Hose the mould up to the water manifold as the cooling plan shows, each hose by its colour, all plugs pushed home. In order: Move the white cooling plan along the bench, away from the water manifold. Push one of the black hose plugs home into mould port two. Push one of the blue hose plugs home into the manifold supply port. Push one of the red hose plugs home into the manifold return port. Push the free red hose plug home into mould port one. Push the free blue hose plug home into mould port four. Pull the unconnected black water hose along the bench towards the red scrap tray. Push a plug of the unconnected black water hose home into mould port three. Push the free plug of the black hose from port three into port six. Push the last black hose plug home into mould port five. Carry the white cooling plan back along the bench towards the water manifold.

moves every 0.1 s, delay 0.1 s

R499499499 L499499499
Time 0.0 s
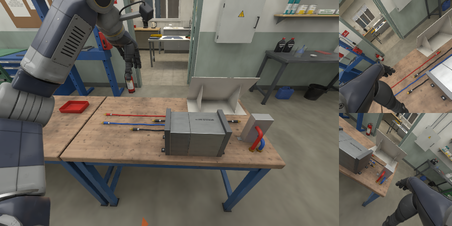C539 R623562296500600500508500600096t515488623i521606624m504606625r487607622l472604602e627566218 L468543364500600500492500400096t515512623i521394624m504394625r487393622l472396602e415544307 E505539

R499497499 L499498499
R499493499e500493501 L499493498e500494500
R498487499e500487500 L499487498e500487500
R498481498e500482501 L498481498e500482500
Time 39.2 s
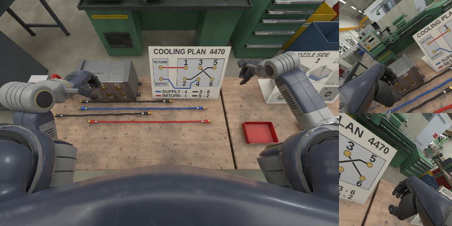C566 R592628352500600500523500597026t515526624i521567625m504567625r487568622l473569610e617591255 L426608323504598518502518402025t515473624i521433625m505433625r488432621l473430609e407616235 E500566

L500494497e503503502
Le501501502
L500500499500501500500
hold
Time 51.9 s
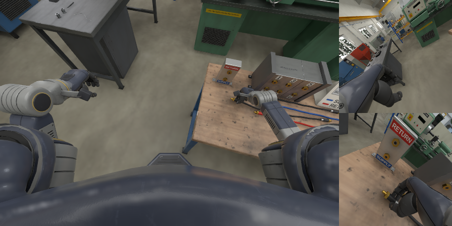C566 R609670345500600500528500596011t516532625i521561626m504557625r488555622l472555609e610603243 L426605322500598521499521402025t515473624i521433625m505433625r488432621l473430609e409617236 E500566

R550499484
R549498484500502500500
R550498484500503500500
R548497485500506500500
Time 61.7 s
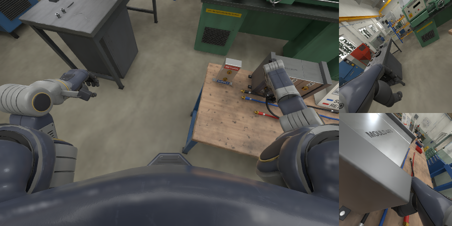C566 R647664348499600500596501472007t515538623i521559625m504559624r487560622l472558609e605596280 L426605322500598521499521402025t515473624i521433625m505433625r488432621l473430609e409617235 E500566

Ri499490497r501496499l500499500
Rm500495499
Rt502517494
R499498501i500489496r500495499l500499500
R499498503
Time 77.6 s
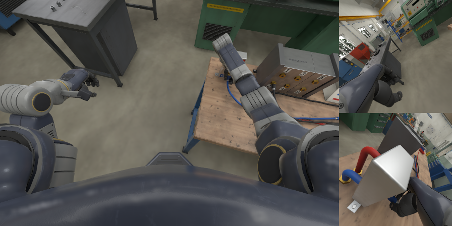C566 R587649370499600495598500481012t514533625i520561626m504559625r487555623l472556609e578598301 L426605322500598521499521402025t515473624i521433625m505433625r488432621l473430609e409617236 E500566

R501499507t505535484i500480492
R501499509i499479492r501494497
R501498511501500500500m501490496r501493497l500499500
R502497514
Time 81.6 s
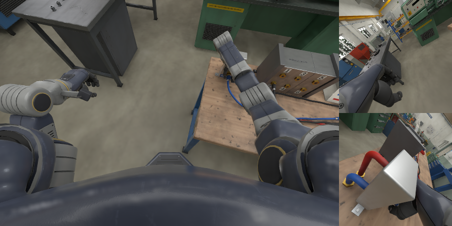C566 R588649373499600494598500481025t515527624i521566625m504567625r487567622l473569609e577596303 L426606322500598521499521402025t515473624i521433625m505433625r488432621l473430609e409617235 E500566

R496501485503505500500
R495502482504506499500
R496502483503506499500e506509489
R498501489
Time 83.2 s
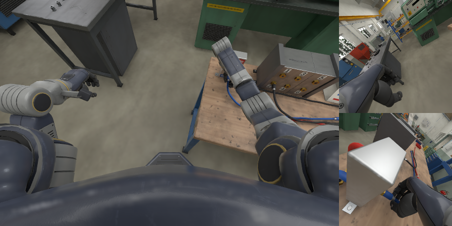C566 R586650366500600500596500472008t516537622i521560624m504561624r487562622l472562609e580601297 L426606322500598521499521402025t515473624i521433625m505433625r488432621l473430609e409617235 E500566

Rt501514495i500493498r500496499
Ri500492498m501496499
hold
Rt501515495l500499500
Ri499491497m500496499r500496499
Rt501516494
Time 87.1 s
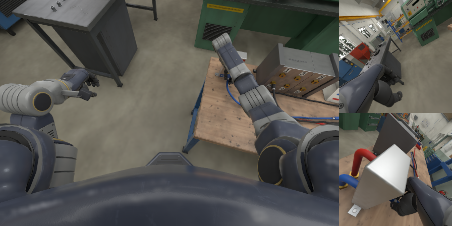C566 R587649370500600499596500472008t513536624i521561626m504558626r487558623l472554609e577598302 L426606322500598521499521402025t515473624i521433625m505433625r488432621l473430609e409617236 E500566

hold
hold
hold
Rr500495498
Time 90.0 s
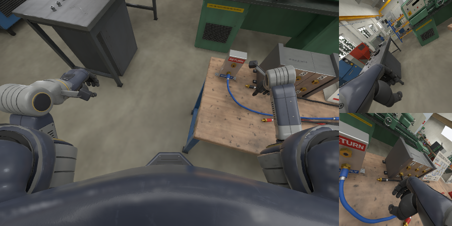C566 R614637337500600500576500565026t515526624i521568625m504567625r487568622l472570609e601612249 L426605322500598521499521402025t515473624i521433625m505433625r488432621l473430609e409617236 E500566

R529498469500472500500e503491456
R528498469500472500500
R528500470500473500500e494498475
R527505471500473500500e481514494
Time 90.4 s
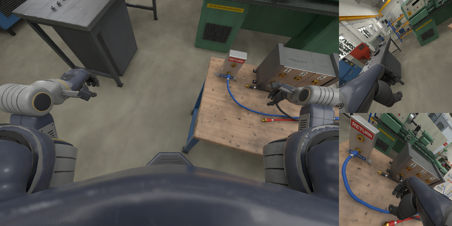C566 R625636326500600500548500588026t515526624i521568625m504567625r487568622l472570609e602609229 L426606322500598521499521402025t515473624i521433625m505433625r488432621l473430609e409617236 E500566

R525510472500473500500e482515503
R523513474500475500500e492506503
R522515477500477500500e500500503
R518515480500480499500e502500505
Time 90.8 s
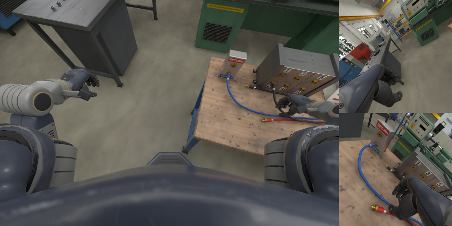C566 R637641313499600500507500600026t515526624i521568625m504567625r487568622l472570609e596614228 L426606322500598521499521402025t515473624i521433625m505433625r488432621l473430609e409618236 E500566

R514514484500484499500e502501507
R510511488500489500500e502501506
R506507492500493500500e502500505
R502503496500496499500
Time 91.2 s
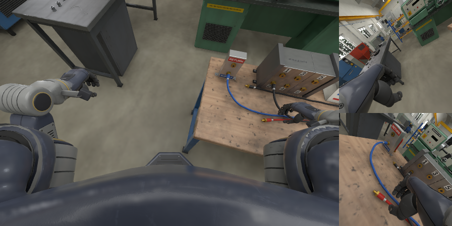C566 R643647307499600500485500599026t515526624i521568625m504567625r487568622l472570609e596613231 L426605322500598521499521402025t515473624i521433625m505433625r488432621l473430609e408617236 E500566

hold
R500500499500500500500
R500499499
R499499499
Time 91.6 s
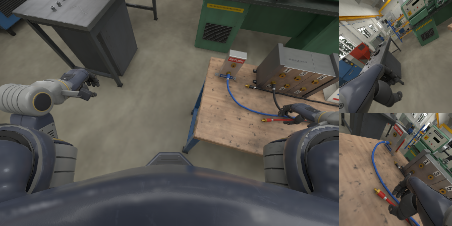C566 R643647307500600500483500599026t515526624i521568625m504567625r487568622l472570609e597614231 L426606322500598521499521402025t515473624i521433625m505433625r488432621l473430609e409617236 E500566

R494503500500502500500e492507504
R488508501500504500500e482514507
R483510503500504500500e476517509
R482511503499505500500e474516510
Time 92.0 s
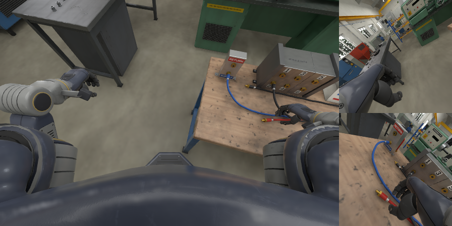C566 R640650308500600500487500599026t515526624i521568625m504567625r487568622l472570609e593616233 L426605322500598521499521402025t515473624i521433625m505433625r488432621l473430609e408617236 E500566

R483513502499505500500e473515510
R485514501500505500500e473514510
R490517501e478511509
R495519500500502500500e484507509
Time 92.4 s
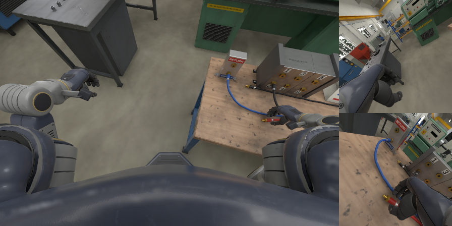C566 R634655309500600500493500600026t515526624i521568625m504567625r487568622l472570609e582623237 L426606322500598521499521402025t515473624i521433625m505433625r488432621l473430609e409617236 E500566

R504514501e495502509
R511507502e505499509
R513503502
R509503501
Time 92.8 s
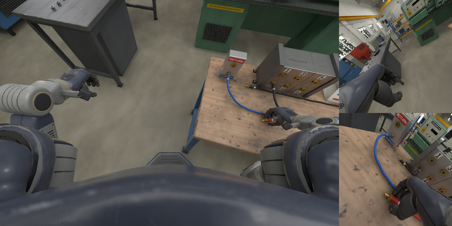C566 R636661310499600500495500600026t515526624i521568625m504567625r487568622l472570609e579624241 L426606322500598521499521402025t515473624i521433625m505433625r488432621l473430609e409617236 E500566

R505502499500500499500
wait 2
Ri500499500
hold
R500501499m499500501
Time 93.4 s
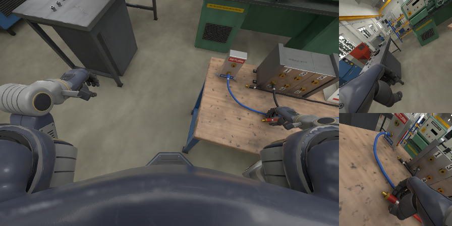C566 R638661310500600500495500600026t516526624i521567625m504567625r487568621l472570609e581624242 L426606322500598521499521402025t515473624i521433625m505433625r488432621l473430609e409617236 E500566

R500500499t499502500i500497500m499498500r500497500l500496500
Rt499504500i500496500m500495500r500495500l500495500
Ri500496500m500495500r500495500l500494500
Rt500504500i500496500m500495500r500495500l501494500
Rt500504500i500495500m500495500r500495500l501494500
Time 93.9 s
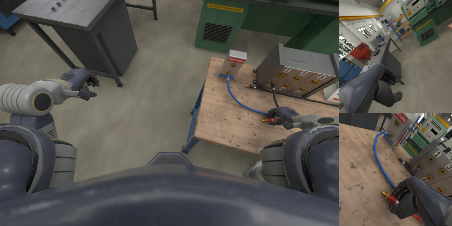C566 R638661310500600500495500600019t515529624i521563625m504563625r487563622l472564609e581624242 L426605322500598521499521402025t515473624i521433625m505433625r488432621l473430609e409617236 E500566

Rt500504500i500495500m500495500r500495500l500494500
Rt500499500i500500499m500495500r500495500l500495500
Rt500505499i500497499m500499499r500496500l500498500
Rt501514496i500493498m500498498
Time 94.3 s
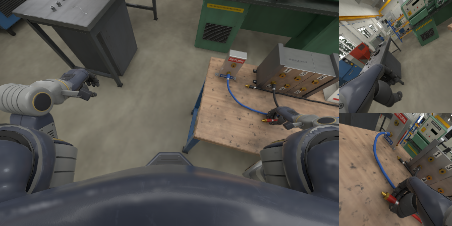C566 R638661310500600500495500600015t515530625i521561626m504559626r487557622l472557609e581624242 L426606322500598521499521402025t515473624i521433625m505433625r488432621l473430609e409617236 E500566

Rt502523492i499488496m500495497r500498500
Rt502524491i499487495l500499500
Ri499487496m501494498
hold
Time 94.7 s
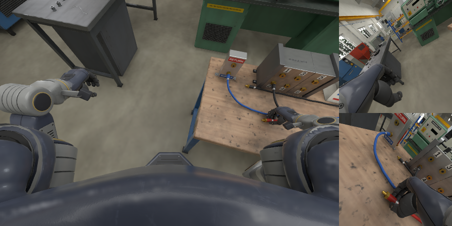C566 R638661310500600500495500600012t515533624i521560625m504558625r487556622l472556609e581624242 L426605322500598521499521402025t515473624i521433625m505433625r488432621l473430609e409617236 E500566

Rr500498500
R500500499t502523491i500486495m500493497r500497499l500499500
R500494499
R500486500
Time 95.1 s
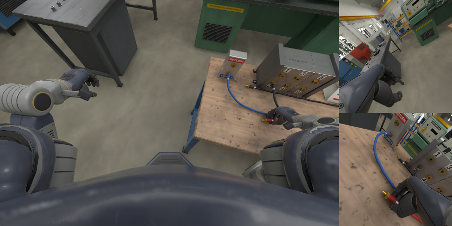C566 R638661310500600500495500600012t515533624i521560626m504558625r487555622l472555609e581624242 L426606322500598521499521402025t515473624i521433625m505433625r488432621l473430609e409617236 E500566

R497477504500502500500r501496498
R491472509500506500500
R482471518500512500500
R473473528499518500500
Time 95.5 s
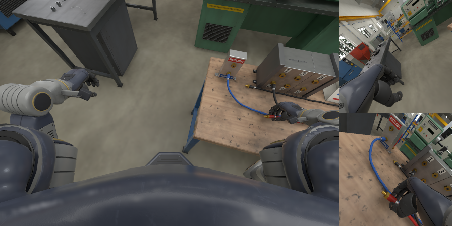C566 R635651313500600500502500600011t516533624i522560626m504558625r487555622l472555609e581624242 L426605322500598521499521402025t515473624i521433625m505433625r488432621l473430609e408617236 E500566

R467474535499523500500
R465473537500525499500
R469475534500526499500
R475480528501526499500
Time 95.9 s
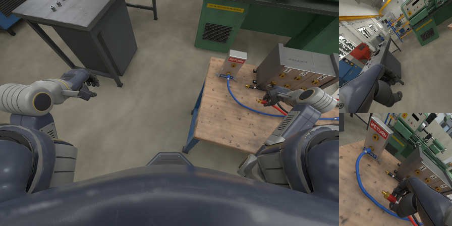C566 R621640328501600498535501594011t516533624i522560626m504558625r487555622l472555609e577625247 L426606322500598521499521402025t515473624i521433625m505433625r488432621l473430609e409617236 E500566

R484487519502526498500
R490493511502526498500
R493492506502526498500
R492488504502526498500e506496513
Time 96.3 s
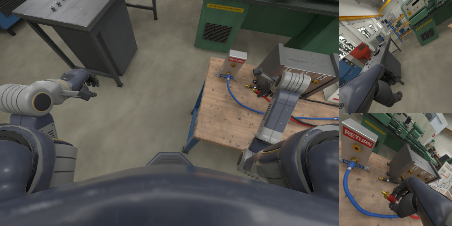C566 R615635336502600500565499576011t516533624i522560626m504558625r487555622l472555609e577625252 L426605322500598521499521402025t515473624i521433625m505433625r488432621l473430609e409617236 E500566

R486478505501526499500e514491522
R480470506500526500500e519486534
R483474505499519501500
R489485503499510501500
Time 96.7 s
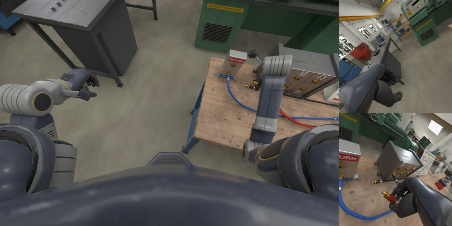C566 R610627339504600500589496546011t516533624i522560626m504558625r487555622l472555609e582622262 L426605322500598521499521402025t515473624i521433625m505433625r488432621l473430609e409617236 E500566

R493491501499506501500
R494491501499505501500
R494491501499505501500
R493491501499505501500
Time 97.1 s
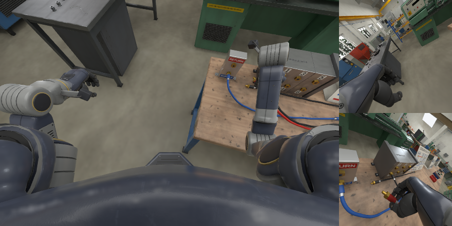C566 R605621340503600499594497534011t516533624i522560626m504558625r487555622l472555609e584618269 L426605322500598521499521402025t515473624i521433625m505433625r488432621l473430609e409617236 E500566

R493491502500505500500
R493487505501505500500e486498517
R493487505501505500500e463504523
R491495502499507501500e451507522
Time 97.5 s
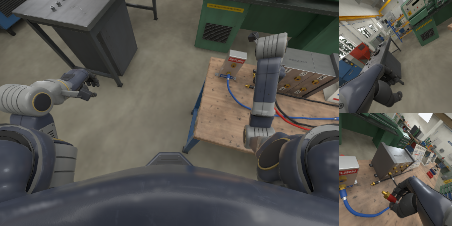C566 R603617341503600499596498527011t516533624i522560626m504558625r487555622l472555609e582617275 L426606322500598521499521402025t515473624i521433625m505433625r488432621l473430609e409617235 E500566

R485501505498512501500e450502523
R479501511498516501500e450494526
R475505515499517501500e451490524
R475517518499517500500e457491516
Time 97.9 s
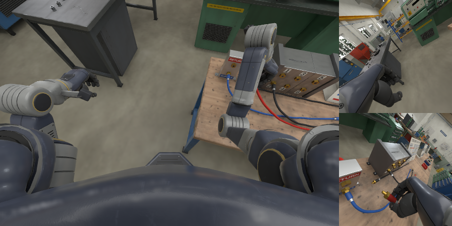C566 R595616345500600497600500507011t516533624i522560626m504558625r487555622l472555609e561617286 L426606322500598521499521402025t515473624i521433625m505433625r488432621l473430609e409618235 E500566

R477527519499515500500e464492511
R481527517500512500500e474493507
R485522513500509500500
R490515509500506500500
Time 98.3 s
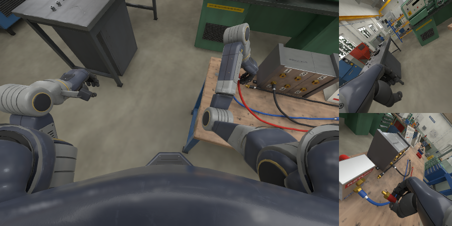C566 R586627353499600496599500487011t516533624i522560626m504558625r487555622l472555609e546613291 L426606322500598521499521402025t515473624i521433625m505433625r488432621l473430609e409617235 E500566

R494509505500504500500
R498504502
hold
hold
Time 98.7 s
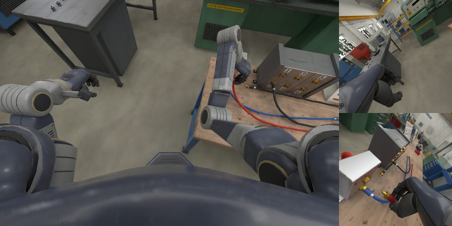C566 R584631356499600496598500482011t516533624i522560626m504558625r487555622l472555609e544612292 L426606322500598521499521402025t515473624i521433625m505433625r488432621l473430609e409617235 E500566

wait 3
R501500499
hold
hold
R501500503500501500500
R502501507
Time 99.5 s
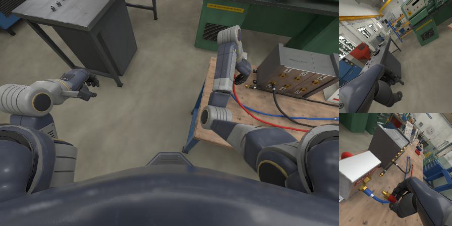C566 R584631356499600496598500482011t516533624i522560626m504558625r487555622l472555609e544612292 L426606322500598521499521402025t515473624i521433625m505433625r488432621l473430609e409617235 E500566

R503502511500502500500
R504502514499502501500
R504501514499502501500
R504501513
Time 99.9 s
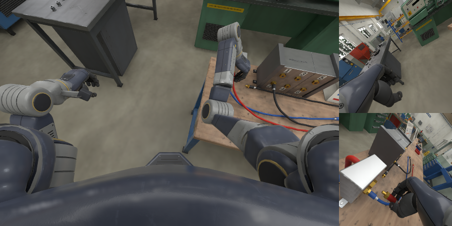C566 R585632361498600495598501479011t516533624i522560626m504558625r487555622l472555609e545609296 L426606322500598521499521402025t515473624i521433625m505433625r488432621l473430609e409617235 E500566

R503500510
R502499507
R502499506
R503499506
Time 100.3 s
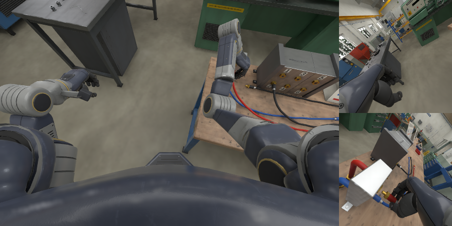C566 R586632366498600495598501479011t516533624i522560626m504558625r487555622l472555609e546605300 L426606322500598521499521402025t515473624i521433625m505433625r488432621l473430609e409617235 E500566

R503499505
R502500504
R501499505
R502499504
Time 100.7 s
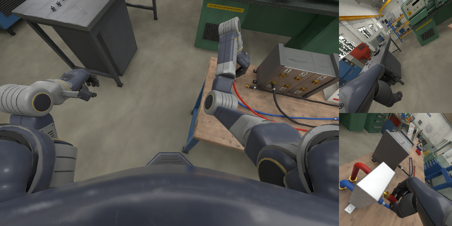C566 R587632369498600495598501479011t515533624i522560626m504558625r487556622l472555609e547603302 L426606322500598521499521402025t515473624i521433625m505433625r488432621l473430609e409617235 E500566

R502499503
hold
hold
hold
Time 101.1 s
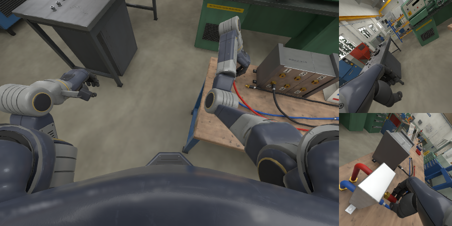C566 R588632370498600494598501479011t515532624i522560626m504558625r487556622l472555609e547602304 L426606322500598521499521402025t515473624i521433625m505433625r488432621l473430609e409617236 E500566

R501500504502500499500t503528489i498484494m500492496
R501500507503500499500t504533486i498481493m501491496r501495498
R502499509t504534485m501490496
R503498511t505534485i499480492
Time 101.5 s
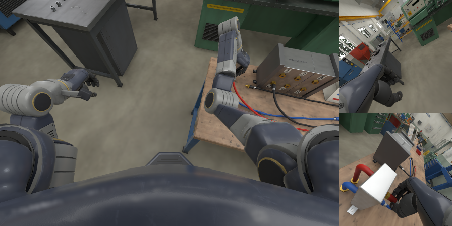C566 R588632371499600496598500479011t514533624i521560626m504558625r487556622l472555609e547601304 L426606322500598521499521402025t515473624i521433625m505433625r488432621l473430609e409617236 E500566

R503498513m500489495l500499500
R503498514
R503498515
R503498514
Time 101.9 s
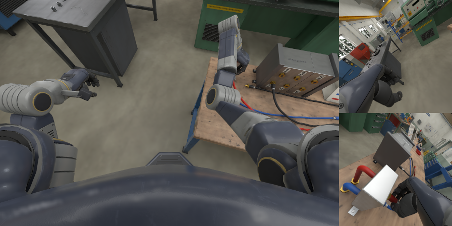C566 R588632374499600495598500478011t512533624i520560626m503559626r488556622l472554609e548599307 L426605323500598521499521402025t515473624i521433625m505433625r488432621l473430609e409617237 E500566

hold
hold
R502499506
R502499501
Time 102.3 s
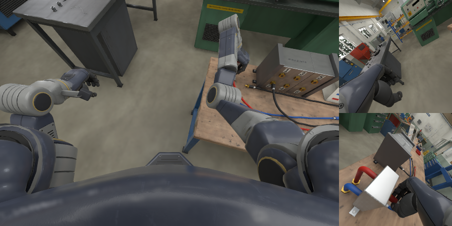C566 R588632374498600495597500478011t511533624i520560626m502559626r488556622l472554609e548598308 L426605323500598521499521402025t515473624i521433625m505433625r488432621l473430609e409617237 E500566

R501500498
R500500496
R500499496
hold
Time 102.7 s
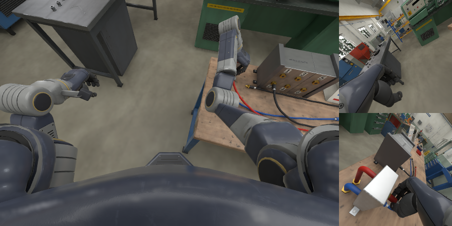C566 R588632372499600497598500479011t513533624i520560626m503558626r488555622l472554609e547601304 L426606322500598520499520402025t515473624i521433625m505433625r488432621l473430609e409617235 E500566

hold
hold
R501500497t506534485i499479492l500499500 L505495499498499500500
Rt504526490i500485495m501494497r500500499l500503500 L511489501495499500500
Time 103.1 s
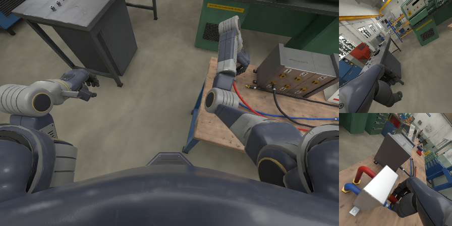C566 R588632371499600497598500479011t513533624i521560626m503558626r488555622l472554609e547601303 L426605322500598520500520402025t515473624i521433625m505433625r488432621l473430609e409617235 E500566

R501499498t502508497i500498498m501503499r500507500l500507500 L518483503492499500500
R501498497t502495500i500506499m500509499r500510500l500513500 L524478505490497500500
R501492496t501493500i500506499m501509499r500512500l500509500 L533477507488496500500e466448577
R501485496t501492500i500506499r500507500l500508500 L543480509487496499500e476436580
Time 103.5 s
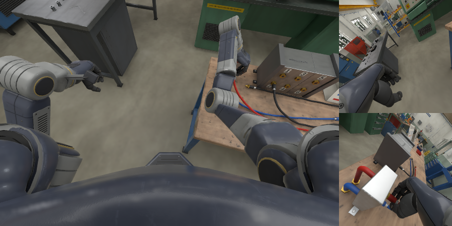C566 R588632371499600497598500479018t515531624i521564625m503564625r488563621l472563609e547601304 L435598323500600507503507400025t515473624i521433625m505433625r488432621l473430609e395606254 E500566

R499478493500497500500t500496500i500503500l500505500 L552490511488495499500e490433575
R498473488500494499500m500500501 L557502511490494499500e506436567
R496475482500487498500t500501501i500499501 L559510510495494500500e516441558
R495481477500480498500 L557515509500494500500e525446550
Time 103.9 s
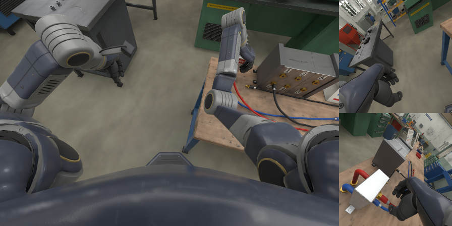C566 R587622367500600497599499485028t515525624i521568625m504568625r488568621l472569609e546602302 L457596328500600491510491401025t515473624i521433625m505433625r488432621l473430609e390578285 E500566

R495484474501476497500t500501500i500499500 L548523506503494500500e528466539
R494484473501474497500 L538531504505495500500e528493528
R493484473501473497500 L528531503505497500500e524509519
R493483473501473497500 L521526502505498500500e521510514
